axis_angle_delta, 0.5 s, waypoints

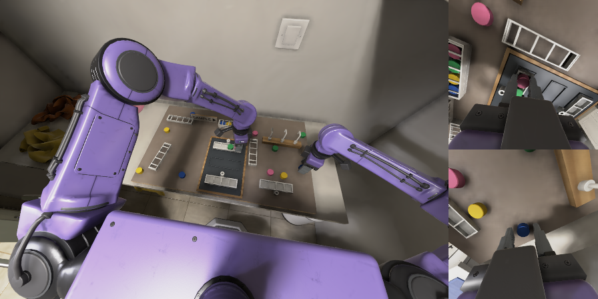R 434 -287 42, 0 0 -100, 93 -36 0, 42. L 488 3 52, 0 0 -100, -97 -23 0, 26. Base. Head 9 59. Camera 118 10 630, 51 8 -86, 15 -99 0

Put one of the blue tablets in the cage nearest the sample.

right position: 0.0 0.0 0.4; rotation: -0.37 -0.18 -0.91 0.4; gripper: 2.3
left position: 0.0 0.0 0.4; rotation: -0.09 -0.13 0.99 0.5; gripper: 4.1
base: 0.0 0.0 0.0
head: 0.0 -0.1
